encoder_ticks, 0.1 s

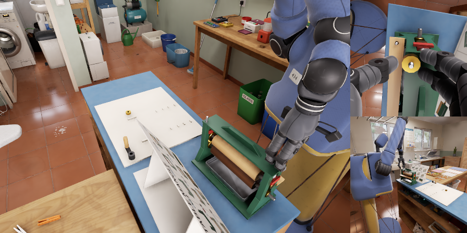R joints 153 -11 -115 118 -27 38 -152, 420 260 1109, 1 -1 -100, 94 33 0, 30, tips 0 -27 177, 15 26 178, -15 25 178. Torso joints 644. Base. Camera 830 580 1595, -21 -75 -62, -96 27 0
3789,1927,742,3392,1743,2481,313,30,0,-27,177,15,26,178,-15,25,178,644,0,0,2048

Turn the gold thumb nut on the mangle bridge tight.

3789,1927,742,3392,1743,2481,314,20,0,-22,177,15,21,178,-15,21,178,644,0,0,2048
